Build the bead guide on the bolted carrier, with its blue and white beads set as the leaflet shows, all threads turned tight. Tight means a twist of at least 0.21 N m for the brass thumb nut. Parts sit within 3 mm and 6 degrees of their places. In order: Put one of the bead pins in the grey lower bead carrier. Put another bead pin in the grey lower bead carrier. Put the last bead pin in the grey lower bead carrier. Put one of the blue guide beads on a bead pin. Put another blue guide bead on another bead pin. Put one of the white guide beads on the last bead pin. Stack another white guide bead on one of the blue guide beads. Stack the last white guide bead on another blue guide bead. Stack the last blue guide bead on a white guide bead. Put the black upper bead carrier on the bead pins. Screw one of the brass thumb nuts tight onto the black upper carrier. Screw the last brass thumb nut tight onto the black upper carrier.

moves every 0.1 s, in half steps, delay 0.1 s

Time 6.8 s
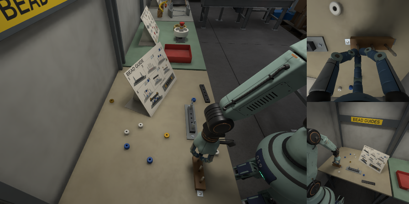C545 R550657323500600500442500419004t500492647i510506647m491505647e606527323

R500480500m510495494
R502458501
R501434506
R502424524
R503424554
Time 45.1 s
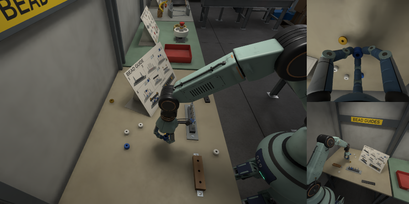C545 R516657348500600500447500415022t500480646i517510646m484509646e585545333

R570474578
R568472579501502498500
R568472579501504498500
R568472577
R568472577501502498500
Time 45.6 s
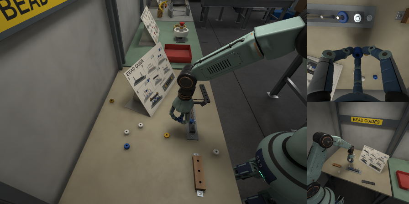C545 R535649370499600500444499417022t500480646i517510646m484509646e598535340

R568474577501502498500
R564476571501504498500
R556480563
R540490547
R523504529
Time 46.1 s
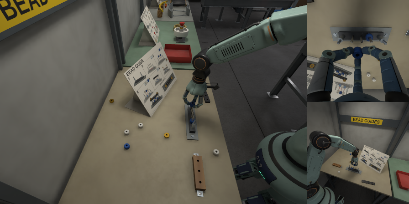C545 R552643388499600500443499418022t500480646i517510646m484509646e608530345

R512510514
hold
hold
hold
R499506502
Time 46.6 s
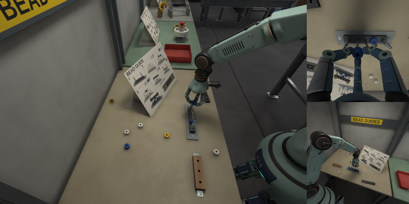C545 R555644391500600500443500418022t500480646i517510646m484509646e609530346

R499516502
R499528502
R498538499
R498546499
R500550500
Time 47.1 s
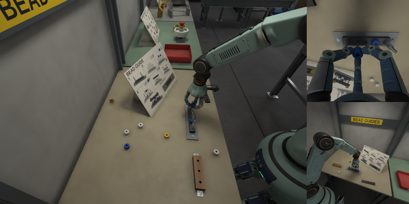C545 R554650391500600500443500418022t500480646i517510646m484509646e606532348

R500552500
R499548502
R500542500
R500530500
R500516500i488494495m514494493
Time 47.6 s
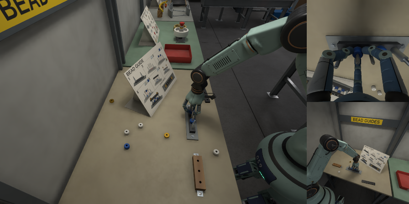C545 R554664391500600500443500418022t500480646i517510646m484509646e600538352

hold
hold
hold
Rt500504498i493497497m507496497
Rt500499500i499500500m500499500
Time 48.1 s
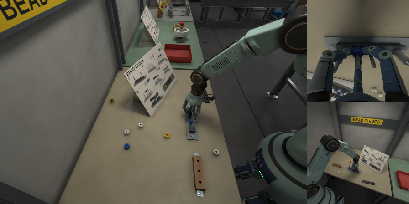C545 R554665391500600500443500418023t500481645i517510646m485510646e599538353

Rt500498500i502501500m498501500
Rt500496500i503502500m497502500
Rt500493500i506503500m493505500
Ri505503500m493504500
Rt500497501
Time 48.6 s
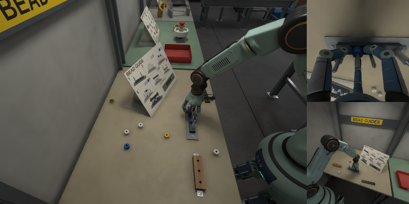C545 R554665391500600500443500418035t500474646i522512647m479513647e599538353

Rm498501500
R500490500
R500474500
R500450500
R501426498
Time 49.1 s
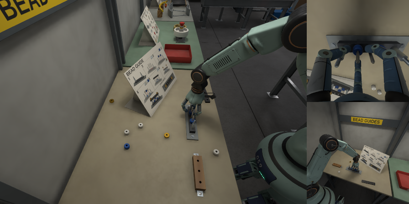C545 R554661391500600500443500418040t500472647i524514647m476514647e601537352

R505416486
R514428463
R523456438500498500500
R530486418500496500500
R534504406
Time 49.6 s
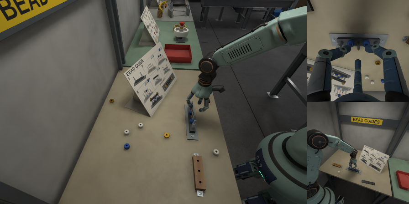C545 R558644382499600501443500418040t500472647i524514647m476514647e611527342

R535510404498496499500
R535512401
R535512404498496499500
R535512404
R535516404498496499500
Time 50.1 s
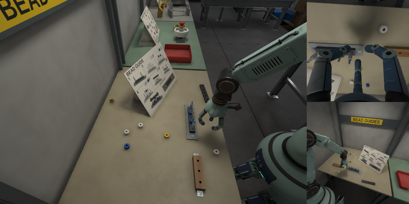C545 R568647355500600501446501416040t500472647i524514647m476514647e621521331

R532528412
R528548421497496500500
R521562441
R513566465498498499500
R505556484500498500500
